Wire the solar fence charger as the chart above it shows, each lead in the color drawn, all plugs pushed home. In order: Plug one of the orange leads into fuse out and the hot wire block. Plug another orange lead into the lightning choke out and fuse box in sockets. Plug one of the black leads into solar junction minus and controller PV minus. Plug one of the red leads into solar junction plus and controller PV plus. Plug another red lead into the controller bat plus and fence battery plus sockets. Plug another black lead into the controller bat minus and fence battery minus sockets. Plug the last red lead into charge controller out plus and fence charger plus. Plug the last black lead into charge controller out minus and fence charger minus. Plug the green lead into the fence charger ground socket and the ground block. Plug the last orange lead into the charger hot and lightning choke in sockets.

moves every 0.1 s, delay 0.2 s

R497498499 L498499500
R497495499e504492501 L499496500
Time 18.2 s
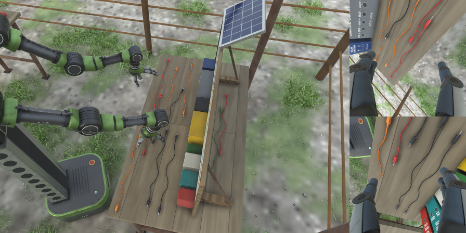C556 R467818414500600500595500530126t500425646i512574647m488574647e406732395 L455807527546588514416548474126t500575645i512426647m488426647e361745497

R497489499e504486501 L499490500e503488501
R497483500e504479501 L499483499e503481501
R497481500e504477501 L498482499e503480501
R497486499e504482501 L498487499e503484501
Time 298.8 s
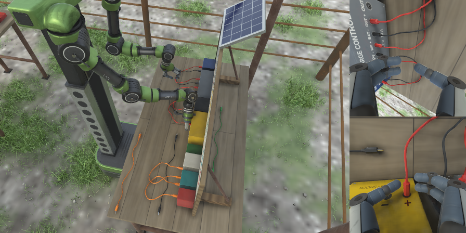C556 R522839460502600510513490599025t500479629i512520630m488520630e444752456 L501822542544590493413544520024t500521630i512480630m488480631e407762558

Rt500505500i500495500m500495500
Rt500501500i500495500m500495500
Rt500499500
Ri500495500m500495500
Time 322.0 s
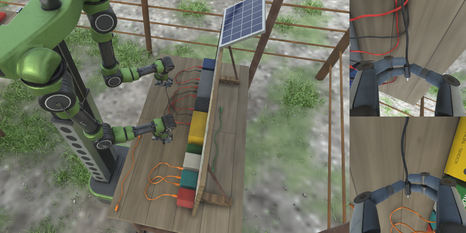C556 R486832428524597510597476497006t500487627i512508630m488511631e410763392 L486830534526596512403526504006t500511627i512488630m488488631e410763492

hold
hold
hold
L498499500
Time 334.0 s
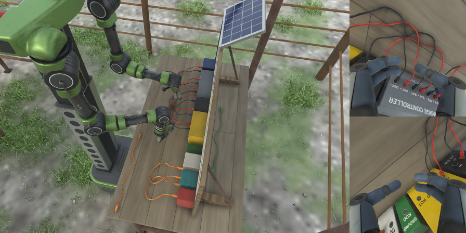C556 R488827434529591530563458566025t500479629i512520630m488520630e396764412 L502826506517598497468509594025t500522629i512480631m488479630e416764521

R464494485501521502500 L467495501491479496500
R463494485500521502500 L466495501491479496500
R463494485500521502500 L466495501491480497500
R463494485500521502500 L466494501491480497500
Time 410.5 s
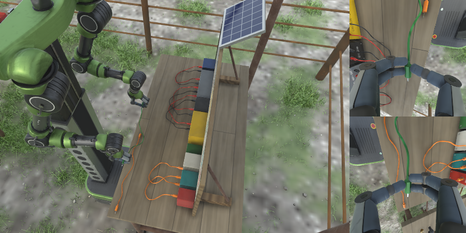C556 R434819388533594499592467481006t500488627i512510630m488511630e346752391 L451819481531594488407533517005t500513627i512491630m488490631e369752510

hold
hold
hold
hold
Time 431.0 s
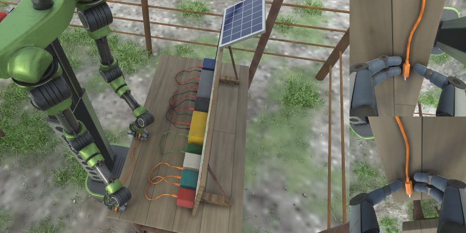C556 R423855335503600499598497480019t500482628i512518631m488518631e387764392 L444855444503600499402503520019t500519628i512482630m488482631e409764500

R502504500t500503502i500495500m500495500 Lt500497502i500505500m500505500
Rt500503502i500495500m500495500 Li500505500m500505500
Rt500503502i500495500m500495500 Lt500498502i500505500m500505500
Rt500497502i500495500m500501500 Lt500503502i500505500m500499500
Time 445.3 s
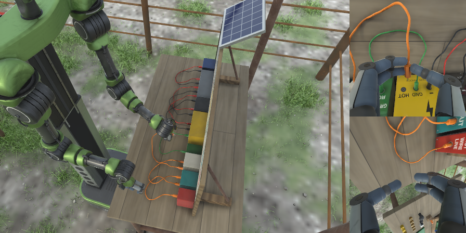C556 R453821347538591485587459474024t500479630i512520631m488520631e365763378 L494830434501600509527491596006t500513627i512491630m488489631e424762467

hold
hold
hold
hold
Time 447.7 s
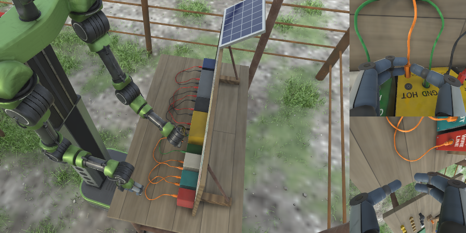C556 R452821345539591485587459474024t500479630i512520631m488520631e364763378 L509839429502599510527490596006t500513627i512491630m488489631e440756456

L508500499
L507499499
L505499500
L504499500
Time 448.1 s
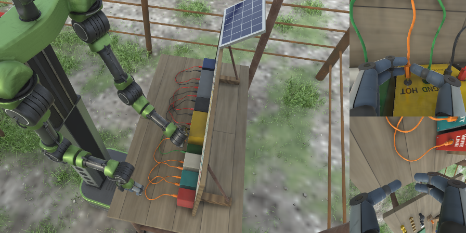C556 R452822345539591485587459474024t500479630i512520631m488520631e364763378 L514839428501599510527490596006t500513627i512491630m488489631e443754454

L503499499
hold
L502499500
hold
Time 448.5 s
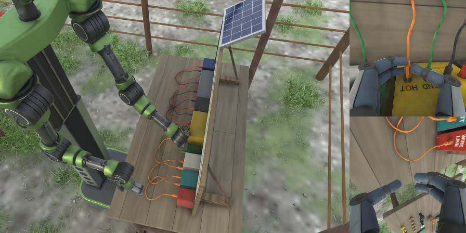C556 R452821345539591485587459474024t500479630i512520631m488520631e364763378 L514839428501599510527490596006t500513627i512491630m488489631e444753453

hold
hold
L504499499t500490495i500509495m500510494
L507499498t500490494m500511494
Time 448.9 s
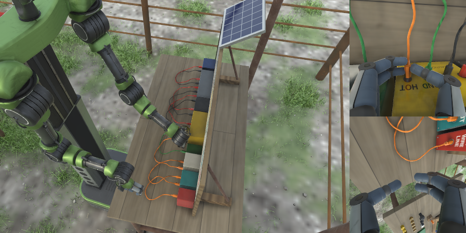C556 R452822345539591485587459474024t500479630i512520631m488520631e364763378 L515839428501599510527490596006t500513627i512491630m488489631e445753453

L510499498t500489494
L512498497
L513498497
L514498497
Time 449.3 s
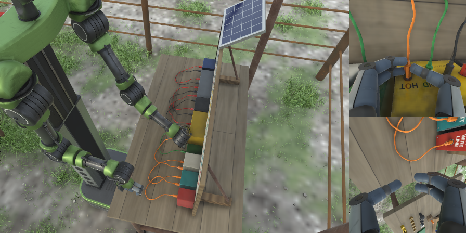C556 R451821345539591485587458474024t500479630i512520631m488520631e364763378 L516839428502599510527490596005t500512627i512491630m488489631e446752452

L513498497
hold
hold
hold
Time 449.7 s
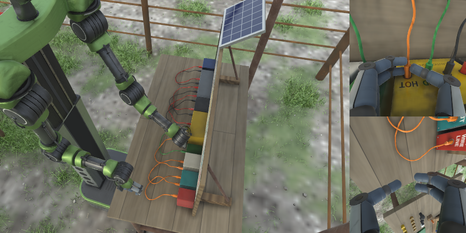C556 R451821345539591485587458474024t500479630i512520631m488520631e364763378 L517840428505599510527489596005t500512627i512491630m488489631e446752452

hold
L504498499500500502500t500492495i500508495m500510494
L499499500500500500500t500498499i500501498m500502497
L498499500t500506502i500492500m500494499
Lt500509503i500490501m500492500
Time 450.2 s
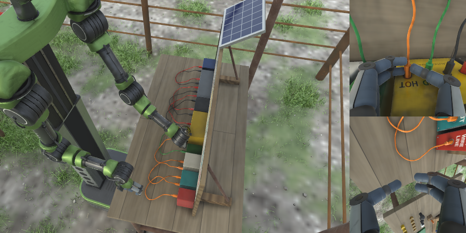C556 R452821345539591485587459474024t500479630i512520631m488520631e364763378 L517840428506599510527489596007t500513627i512490630m488488631e445753453

Lt500509503i500489501m500491500
L497497501i500494500m500495500
L492486501500499501500t500502500i500498500
L487474502500498500500
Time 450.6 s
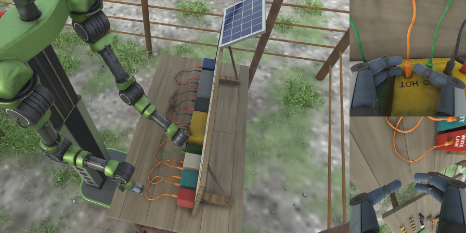C556 R452822345539591485587459474024t500479630i512520631m488520631e364763378 L517839428506599510527489596024t500521630i512480630m488480631e444754454

L480472507497492499500
L475477514494487497500
L473485519491482495500
L473490520491480494500
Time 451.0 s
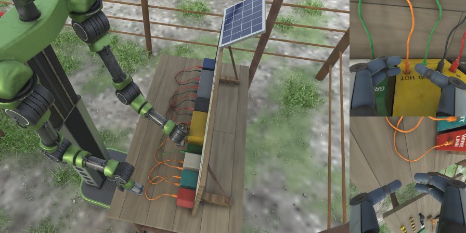C556 R452822345539591485587459474024t500479630i512520631m488520631e364763378 L510830430508600506517493598025t500522629i512480630m488480630e436758459

L474492520491480494500
L474493519491480495500
L474493519490480495500
L474493520490480495500
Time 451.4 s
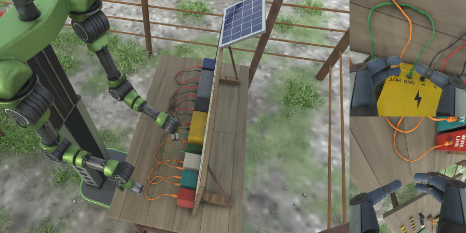C556 R452821345539591485587459474024t500479630i512520631m488520631e364763378 L502828436514599498495502600025t500522629i512480630m488480630e425762468

L474493520490480494500
L474493520491480494500
L474493519491480494500
L474493519491480495500
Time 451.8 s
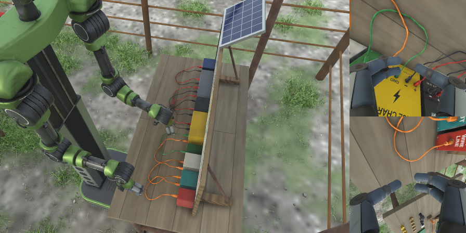C556 R452822345539591485587459474024t500479630i512520631m488520631e364763378 L493826442523597491472515595025t500522629i512480630m488480630e413764477

L474493519491479496500
L474493520492479498500
L473493520492479499500
L473493520492479500500
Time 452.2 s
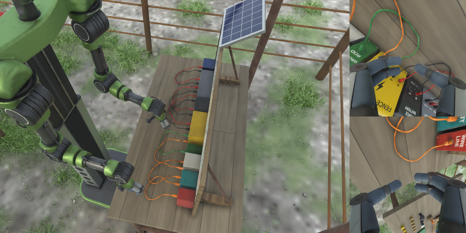C556 R452822345539591485587459474024t500479630i512520631m488520631e364763378 L483823449531594488448528581025t500522629i512480630m488480630e401763484

L472493520492478500500
L473492520492478500500
L472492520493478500500
L473492520493479500500
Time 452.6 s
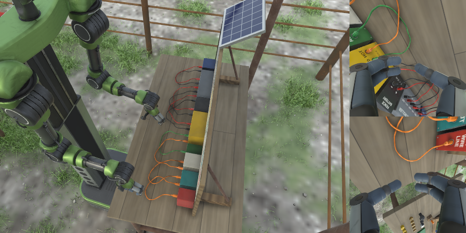C556 R452822345539591485587459474024t500479630i512520631m488520631e364763378 L474820456535593488429535561025t500522629i512480630m488480630e390761488

L473493520493479500500
L474493520492479499500
L477494517493482499500
L482495513495486500500
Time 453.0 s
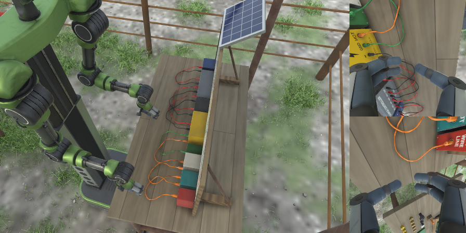C556 R452821345539591485587459474024t500479630i512520631m488520631e364763378 L465818463539591489416540538025t500522629i512480630m488480630e378758490

L489496508497491500500
L494498504
hold
hold
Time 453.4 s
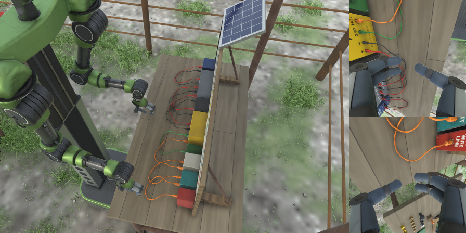C556 R452821345539591485587459474024t500479630i512520631m488520631e364763378 L461817466540591490413541527025t500522629i512480630m488480630e371755490

hold
hold
hold
hold
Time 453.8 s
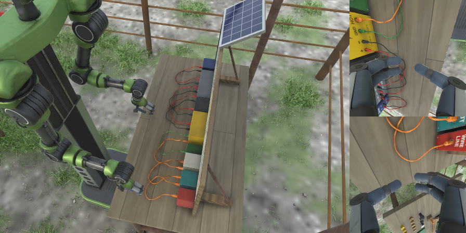C556 R452821345539591485587459474024t500479630i512520631m488520631e364763378 L461817466540591490413541527025t500522629i512480630m488480630e371755490

hold
hold
hold
hold
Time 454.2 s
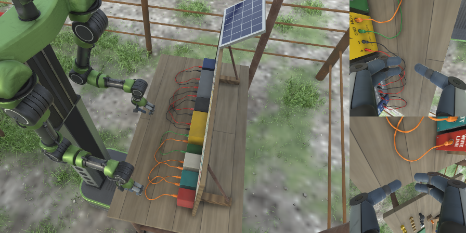C556 R452821345539591485587459474024t500479630i512520631m488520631e364763378 L461817466540591490413541527025t500522629i512480630m488480630e371755490

hold
hold
hold
hold
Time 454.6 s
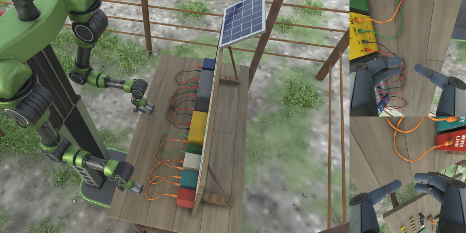C556 R452821345539591485587459474024t500479630i512520631m488520631e364763378 L461817466540591490413541527025t500522629i512480630m488480630e371755490

done
